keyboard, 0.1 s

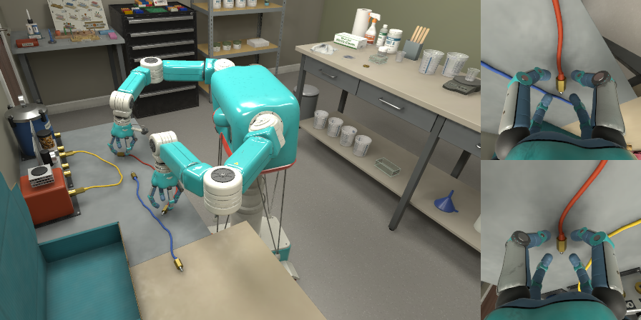R -440 736 1080, -14 99 0, -75 -11 -66, 45, tips 0 -29 123, 29 0 123, 0 29 123, -29 0 123. L -210 737 781, -3 99 -14, 85 10 51, 45, tips 0 29 123, 29 0 123, 0 -29 123, -29 0 123. Base. Camera 768, 3 58 82, 100 -5 0

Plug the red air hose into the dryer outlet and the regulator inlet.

R> f4 w1 L> f4 w1
